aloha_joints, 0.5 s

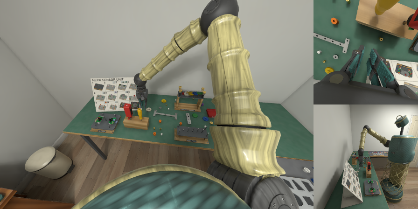R joints 128 25 27 106 -58 -45 79, 730 -191 131, 0 -1 -100, 52 85 -1, 18. Torso joints 673. Base. Head -24 44. Camera 125 -35 725, 66 -30 -69, -41 -91 0
[2.234, 0.434, 0.477, 1.844, -1.006, -0.785, 1.373, 0.16, 0.673, 0.000, 0.000, 0.000, -0.426, 0.766]

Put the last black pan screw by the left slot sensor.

[2.318, 0.606, 0.337, 1.940, -1.099, -0.765, 1.289, 0.16, 0.673, 0.000, 0.000, 0.000, -0.425, 0.766]
